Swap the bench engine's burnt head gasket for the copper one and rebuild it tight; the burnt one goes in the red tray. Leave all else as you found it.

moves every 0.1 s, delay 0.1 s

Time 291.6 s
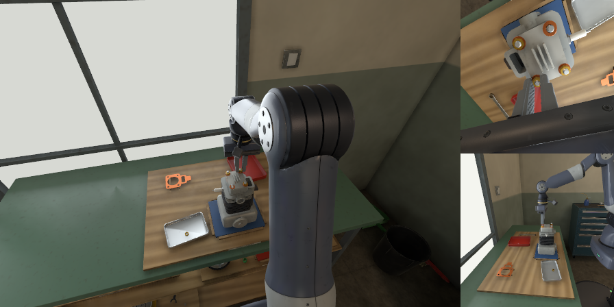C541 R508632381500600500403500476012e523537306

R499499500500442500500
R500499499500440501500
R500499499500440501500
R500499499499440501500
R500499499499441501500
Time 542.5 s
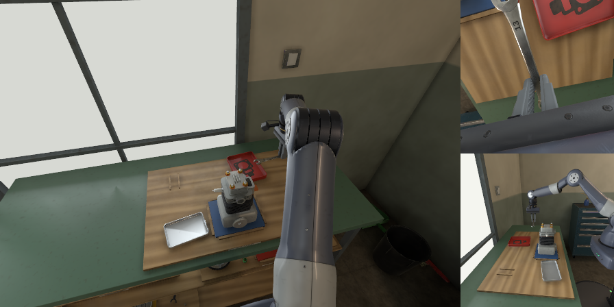C541 R551643413501600500448500586012e539555331

R481470466499442501500
R480473465499442500500
R480478464499443500500
R479481462499441501500
R479485461499441501500
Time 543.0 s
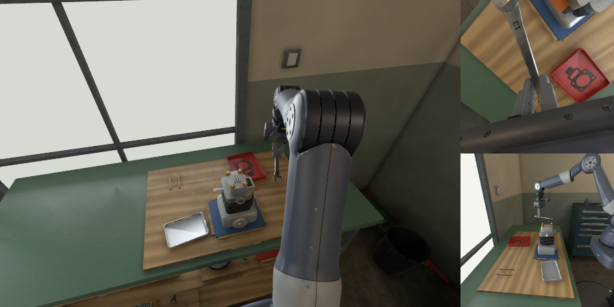C541 R541630396501600500400501504012e535542316

R477490459500441501500
R477494459500442500500
R477496458499442500500
R476498457499441500500
R477499458499442501500
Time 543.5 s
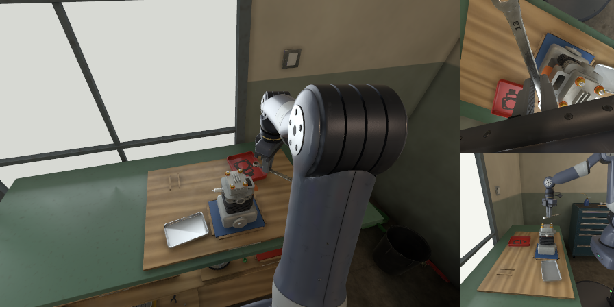C541 R529625374500600500454501411012e530532296

R476498457499441501500
R476498457500441501500
R477499458500441500500
R476499457499441500500
R476498458499441501500
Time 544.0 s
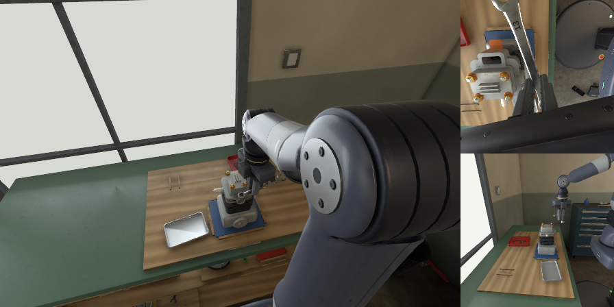C541 R514625348500600501567500426012e530527273

R479502462499442501500
R484510470500446500500
R490515481500459500500
R496517492499480501500
R499514499
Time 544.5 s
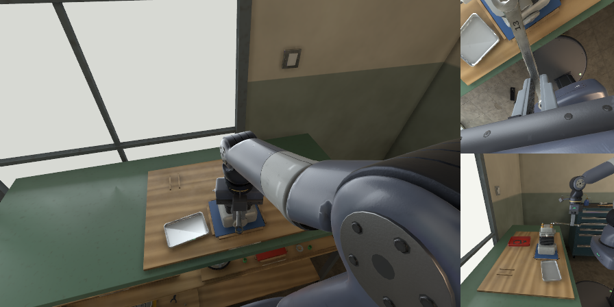C541 R506628333501600500600499505012e532527265

hold
hold
R501499500
hold
hold
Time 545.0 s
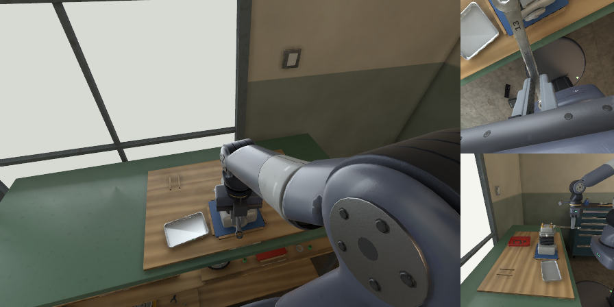C541 R505632332500600500600500510012e531527267

hold
R501500501
hold
R501500500
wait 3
R500499501
R500499502501500500500
R500500503
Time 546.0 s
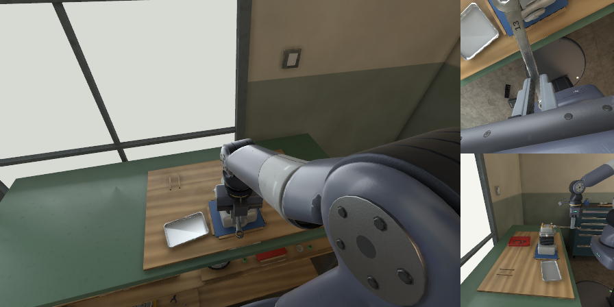C541 R505632333500600500600500510012e531527267

R501500503
hold
R501499502
R502499502
hold
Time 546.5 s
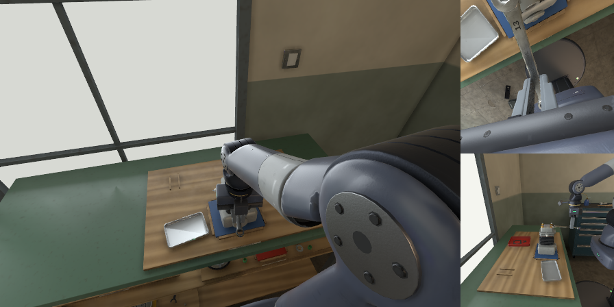C541 R506632334500600500600500509012e531527268

R502500501
R502500501
R501500501
R500499501
R499499501
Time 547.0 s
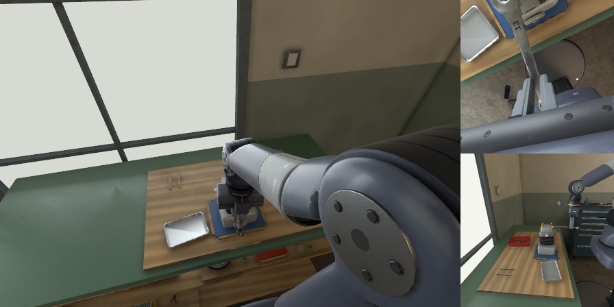C541 R506632334500600500599500510012e531527268

R499500501
hold
hold
hold
R499500503
R497500506500501500500
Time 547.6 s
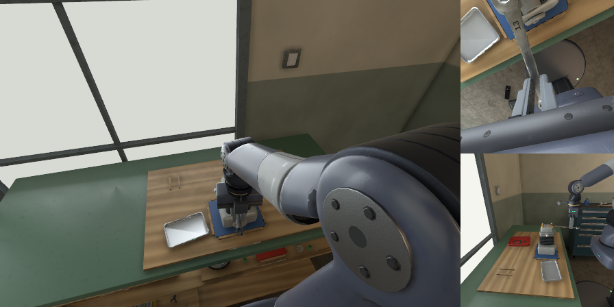C541 R506632335500600500600500510012e530527268

R494501504500505500500
R490500501500510500500
R484500500500516500500
R477500502500523500500
R473500506500528500500
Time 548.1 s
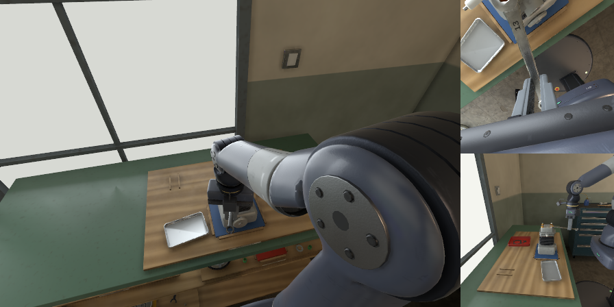C541 R499633336501600500599500490012e529527272

R471499510500531501500
R471500514501532501500
R472501518501533500500
R476501520501530500500
R481500519501526501500
